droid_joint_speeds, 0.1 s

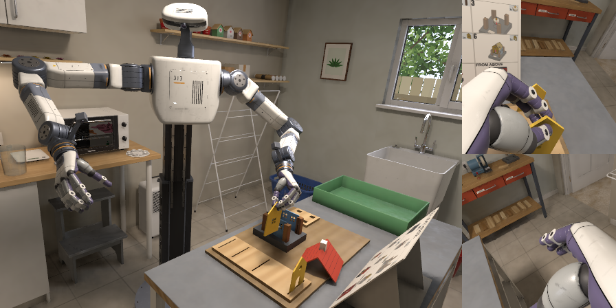R joints 96 75 -122 100 -119 5 -90, 599 -332 1170, 28 71 -64, 93 -37 0, 96, tips 15 -12 123, 21 106 124, 4 106 125, -13 107 122, -28 104 102. L joints 17 53 -39 106 21 -30 98, 576 216 1069, 33 -69 -65, -90 -44 0, 2, tips 15 -37 124, 24 -54 126, 6 -54 126, -10 -41 63, -22 -39 57. Torso joints 927. Base. Camera 1392 -276 1515, -89 34 -29, 34 94 7

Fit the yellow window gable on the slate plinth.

[-0.01, 0.00, 0.01, 0.00, -0.01, 0.01, 0.01, 0.00, 0.000, 0.000, 0.000, 0.000, 0.000, 0.000, 0.000, 0.000, 0.000, 0.000, 0.000, 0.000, 0.000, 0.000, 0.000, -0.48, 0.67, 0.27, 0.15, 0.20, 0.51, 0.14, 1.00, 0.000, 0.000, 0.000, 0.000, 0.000, 0.000, 0.000, 0.000, 0.000, 0.000, 0.000, 0.000, 0.000, 0.000, 0.000, 0.000, 0.000, 0.000, 0.00]
